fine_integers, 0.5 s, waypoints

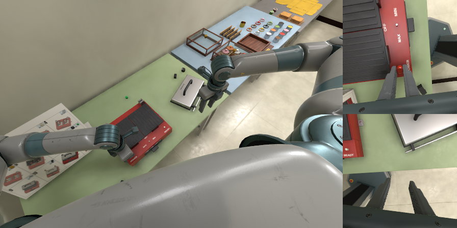R 408 -309 191, 0 0 -100, 22 -98 0, 49. L 326 131 96, 0 -1 -100, -91 -42 0, 17. Base. Camera 117 -22 780, 46 -15 -87, -32 -95 0
40779,-30874,19116,-31181,-3474,63,4924,32621,13087,9629,26446,-16846,53,1691,0,0,0

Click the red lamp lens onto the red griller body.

40771,-30875,19122,-31186,-3473,61,4923,32370,13310,9220,26444,-16846,56,0,4,0,1
